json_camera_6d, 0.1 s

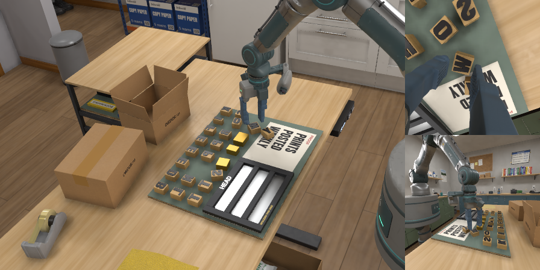R 193 -60 1531, 10 78 62, 96 -24 15, 40. Base. Camera 982, -10 -78 -62
{"arm": {"position": [0.193, -0.060, 1.531], "rotation": [-0.262, -0.582, 0.770, 0.960, -0.237, 0.148], "gripper": 0.040}, "base": [0.000, 0.000, 0.000]}

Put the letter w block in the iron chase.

{"arm": {"position": [0.195, -0.048, 1.540], "rotation": [-0.259, -0.582, 0.771, 0.961, -0.236, 0.145], "gripper": 0.040}, "base": [0.000, 0.000, 0.000]}
